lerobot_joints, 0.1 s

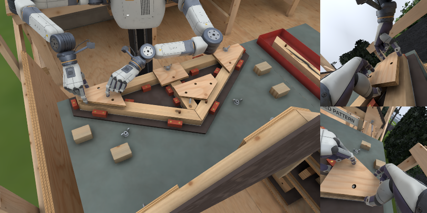R joints 114 56 -116 104 79 -49 53, 605 -241 73, -1 16 -99, 100 7 0, 46, tips 15 5 125, 15 87 125, 6 45 63, -10 43 56, -22 42 51. L joints 73 21 -81 99 21 -39 57, 608 -127 69, 42 -41 -81, -58 57 -58, 32, tips 15 -14 124, 15 -79 125, 6 -44 75, -10 -40 67, -21 -39 60. Torso joints 601. Camera 1254 7 817, -60 6 -80, 9 100 1
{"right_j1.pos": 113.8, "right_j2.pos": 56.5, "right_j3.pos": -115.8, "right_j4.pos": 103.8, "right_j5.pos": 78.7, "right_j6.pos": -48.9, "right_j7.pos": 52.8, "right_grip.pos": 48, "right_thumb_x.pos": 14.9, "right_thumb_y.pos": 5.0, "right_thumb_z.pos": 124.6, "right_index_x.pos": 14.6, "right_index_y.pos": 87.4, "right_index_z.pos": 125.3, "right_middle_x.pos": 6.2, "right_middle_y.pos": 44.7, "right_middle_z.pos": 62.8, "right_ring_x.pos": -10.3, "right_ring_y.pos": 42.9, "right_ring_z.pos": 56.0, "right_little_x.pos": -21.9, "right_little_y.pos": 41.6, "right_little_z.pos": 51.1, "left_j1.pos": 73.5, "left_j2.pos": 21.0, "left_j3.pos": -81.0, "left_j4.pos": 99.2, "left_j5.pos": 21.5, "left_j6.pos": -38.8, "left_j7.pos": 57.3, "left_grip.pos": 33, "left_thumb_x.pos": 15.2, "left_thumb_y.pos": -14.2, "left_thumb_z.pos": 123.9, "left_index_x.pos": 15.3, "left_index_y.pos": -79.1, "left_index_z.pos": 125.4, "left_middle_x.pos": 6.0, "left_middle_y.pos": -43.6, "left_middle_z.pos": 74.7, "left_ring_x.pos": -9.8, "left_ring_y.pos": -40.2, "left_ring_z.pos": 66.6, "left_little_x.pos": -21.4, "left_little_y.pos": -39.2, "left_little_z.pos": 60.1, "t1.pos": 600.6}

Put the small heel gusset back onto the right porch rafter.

{"right_j1.pos": 112.8, "right_j2.pos": 56.5, "right_j3.pos": -116.0, "right_j4.pos": 103.9, "right_j5.pos": 77.7, "right_j6.pos": -48.1, "right_j7.pos": 53.4, "right_grip.pos": 32, "right_thumb_x.pos": 14.4, "right_thumb_y.pos": 14.9, "right_thumb_z.pos": 124.6, "right_index_x.pos": 15.6, "right_index_y.pos": 77.9, "right_index_z.pos": 125.5, "right_middle_x.pos": 6.2, "right_middle_y.pos": 44.7, "right_middle_z.pos": 62.8, "right_ring_x.pos": -10.7, "right_ring_y.pos": 43.3, "right_ring_z.pos": 56.0, "right_little_x.pos": -21.6, "right_little_y.pos": 41.8, "right_little_z.pos": 51.2, "left_j1.pos": 72.4, "left_j2.pos": 20.9, "left_j3.pos": -80.9, "left_j4.pos": 98.9, "left_j5.pos": 20.4, "left_j6.pos": -38.4, "left_j7.pos": 57.4, "left_grip.pos": 33, "left_thumb_x.pos": 14.2, "left_thumb_y.pos": -14.2, "left_thumb_z.pos": 124.9, "left_index_x.pos": 14.7, "left_index_y.pos": -79.2, "left_index_z.pos": 125.4, "left_middle_x.pos": 6.0, "left_middle_y.pos": -43.6, "left_middle_z.pos": 74.8, "left_ring_x.pos": -10.0, "left_ring_y.pos": -40.2, "left_ring_z.pos": 66.1, "left_little_x.pos": -21.3, "left_little_y.pos": -39.4, "left_little_z.pos": 59.4, "t1.pos": 600.6}
